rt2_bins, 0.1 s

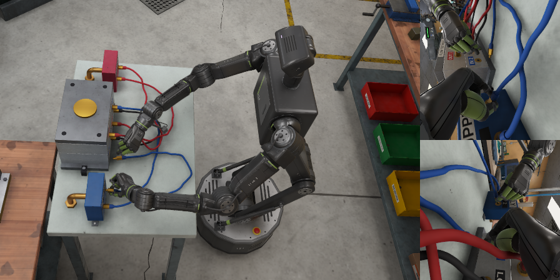R 657 106 54, 70 11 -70, 1 99 17, 0, tips 8 55 120, 19 37 120, 6 48 67, -10 43 56, -22 42 51. L 674 284 62, 70 -1 -71, 1 100 0, 3, tips 16 -35 123, 16 -60 124, 7 -46 63, -10 -43 56, -22 -42 51. Base. Camera 550 1049 1620, -15 -54 -83, -99 5 14

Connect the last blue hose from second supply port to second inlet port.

0 128 128 128 128 128 128 255 128 128 128 128 128 128 128 128 128 128 128 128 128 128 128 127 128 129 128 130 130 254 128 128 128 128 128 128 128 128 128 128 128 128 128 128 128 128 128 128
